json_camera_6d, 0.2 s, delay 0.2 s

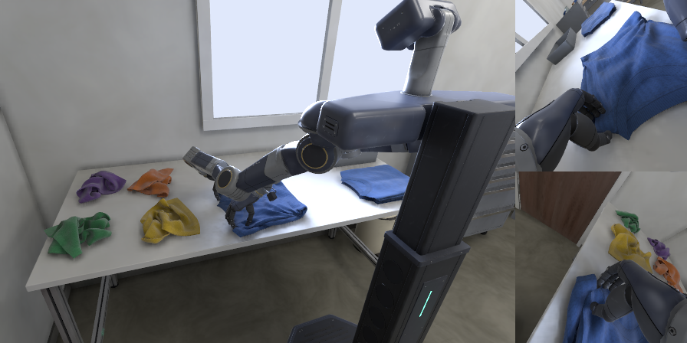R -64 199 1072, -6 89 45, -97 5 -22, 35, tips 15 22 124, 21 72 126, 4 73 126, -12 73 121, -28 75 109. L -147 109 1240, -2 88 47, -87 21 -44, 36, tips 15 -21 124, 21 -72 126, 4 -72 126, -13 -73 122, -28 -75 109. Base. Camera 1491, 4 -89 -46
{"right": {"position": [-0.064, 0.199, 1.072], "rotation": [0.221, 0.453, -0.864, -0.974, 0.049, -0.223], "gripper": 0.035, "thumb": [0.015, 0.022, 0.124], "index": [0.021, 0.072, 0.126], "middle": [0.004, 0.073, 0.126], "ring": [-0.012, 0.073, 0.121], "little": [-0.028, 0.075, 0.109]}, "left": {"position": [-0.147, 0.109, 1.240], "rotation": [0.489, 0.418, -0.765, -0.872, 0.213, -0.441], "gripper": 0.036, "thumb": [0.015, -0.021, 0.124], "index": [0.021, -0.072, 0.126], "middle": [0.004, -0.072, 0.126], "ring": [-0.013, -0.073, 0.122], "little": [-0.028, -0.075, 0.109]}, "base": [0.000, 0.000, 0.000]}

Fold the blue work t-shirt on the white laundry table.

{"right": {"position": [-0.062, 0.200, 1.074], "rotation": [0.220, 0.452, -0.864, -0.974, 0.049, -0.223], "gripper": 0.026, "thumb": [0.015, 0.026, 0.125], "index": [0.021, 0.066, 0.126], "middle": [0.004, 0.067, 0.126], "ring": [-0.012, 0.068, 0.121], "little": [-0.028, 0.071, 0.109]}, "left": {"position": [-0.145, 0.109, 1.242], "rotation": [0.489, 0.418, -0.766, -0.872, 0.212, -0.442], "gripper": 0.026, "thumb": [0.015, -0.027, 0.124], "index": [0.021, -0.066, 0.126], "middle": [0.004, -0.068, 0.125], "ring": [-0.013, -0.068, 0.122], "little": [-0.028, -0.070, 0.109]}, "base": [0.000, 0.000, 0.000]}
